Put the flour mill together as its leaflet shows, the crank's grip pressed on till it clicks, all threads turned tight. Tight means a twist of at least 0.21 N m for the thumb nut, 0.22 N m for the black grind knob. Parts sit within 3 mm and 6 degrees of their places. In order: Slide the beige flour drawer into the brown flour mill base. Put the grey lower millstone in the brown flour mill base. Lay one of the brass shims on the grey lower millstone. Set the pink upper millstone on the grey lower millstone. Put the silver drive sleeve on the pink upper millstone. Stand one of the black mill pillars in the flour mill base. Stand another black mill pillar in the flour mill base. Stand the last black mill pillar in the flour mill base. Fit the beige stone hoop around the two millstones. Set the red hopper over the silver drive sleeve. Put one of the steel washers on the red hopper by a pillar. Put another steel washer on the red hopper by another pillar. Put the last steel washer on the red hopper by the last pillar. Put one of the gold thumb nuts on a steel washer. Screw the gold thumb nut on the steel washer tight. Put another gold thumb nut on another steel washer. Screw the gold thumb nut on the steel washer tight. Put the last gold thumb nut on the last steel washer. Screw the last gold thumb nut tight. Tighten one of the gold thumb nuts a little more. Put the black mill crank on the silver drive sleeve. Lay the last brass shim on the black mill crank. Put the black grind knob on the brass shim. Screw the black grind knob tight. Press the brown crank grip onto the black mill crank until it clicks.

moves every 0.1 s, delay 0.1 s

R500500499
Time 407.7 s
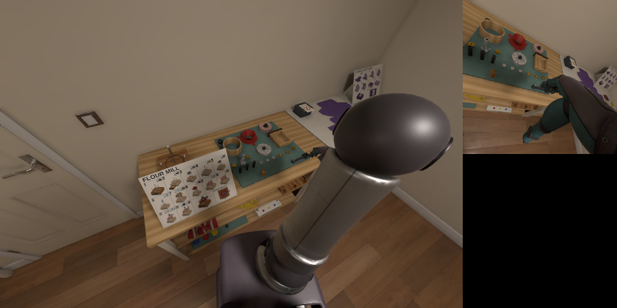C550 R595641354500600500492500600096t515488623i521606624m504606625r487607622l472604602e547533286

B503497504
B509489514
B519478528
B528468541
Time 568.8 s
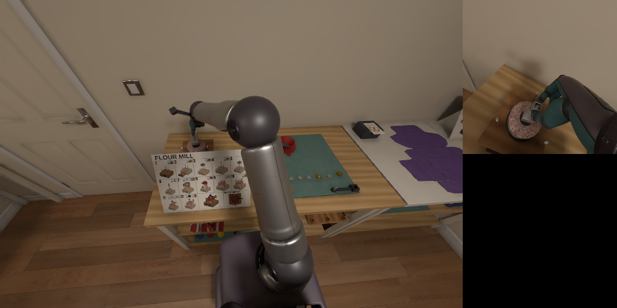C549 R452635403474596498492499600007t515529625i516556625m506545562r490543556l478542551e513547309

R504501501500495500500
R504501503500493500500
R503501503500493500500
R502501504
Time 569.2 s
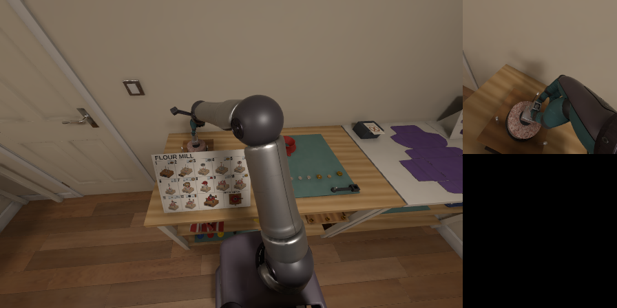C550 R446634404474596497485499599007t516529625i516556625m506545562r490543556l478542551e510546312

R502501503500500500500
R501501503500504500500
R501502501
R501502500
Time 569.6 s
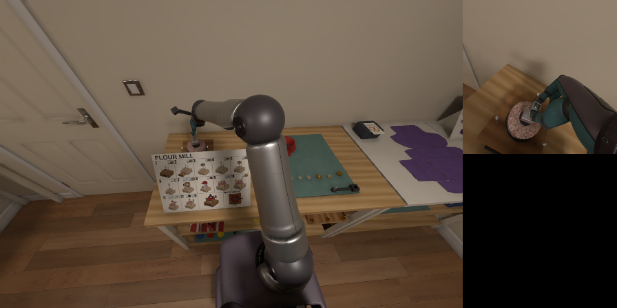C549 R452635404474596496486500599007t516528625i516555625m506545562r490543556l478542551e516548312

R502502500501502500500
hold
hold
hold
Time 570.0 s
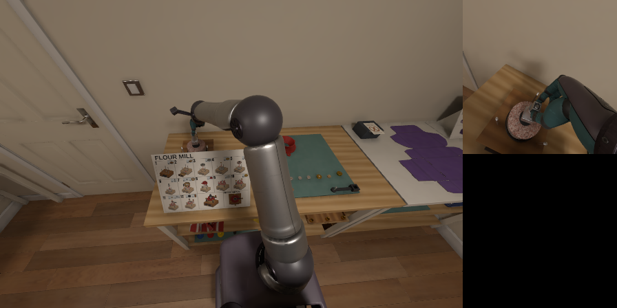C549 R452635404474596497488499599007t516528625i516556625m506545562r490543556l478542551e514547311

Rt502522493i502487494
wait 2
R502500501
R502498500500502500500
R502498500500506500500
R502497500500507500500
hold
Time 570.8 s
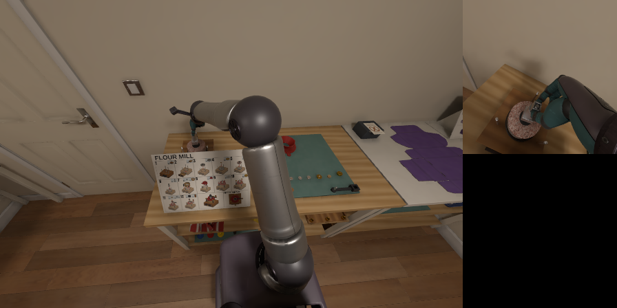C549 R452635403474597498491500600007t515529625i516556625m506545563r490543556l478542551e513547310

hold
R502498500
hold
Rt503521494
hold
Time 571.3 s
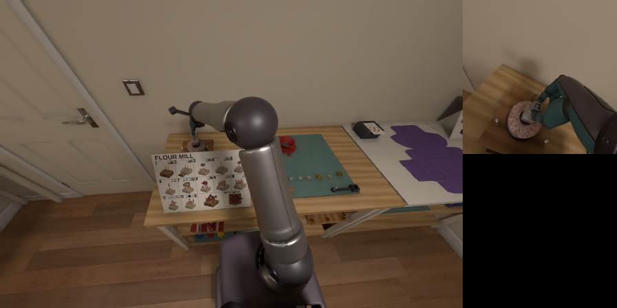C550 R446634404474597498493500600007t515529625i516557625m506545563r490543556l478542551e506546309

R502499500
R502500500
R502502500
R502504500
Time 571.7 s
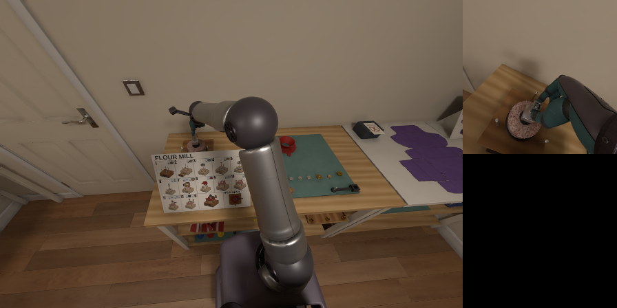C550 R446634403474597498494500600006t516530625i516557625m506545563r490543556l478542551e506546309

R502505500
R502505500
R502505499
R502505499
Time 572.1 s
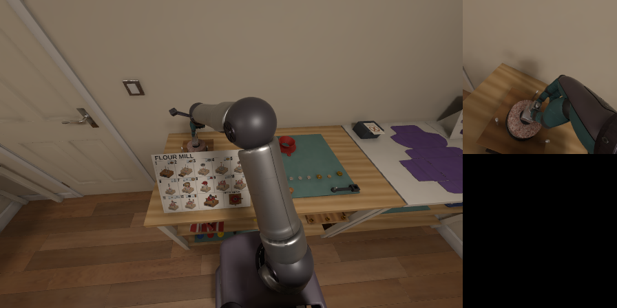C550 R446636403474597498494500600006t516530625i516557625m506545563r490543556l478542551e505546309

R502505499
R502504499
R502503499
hold
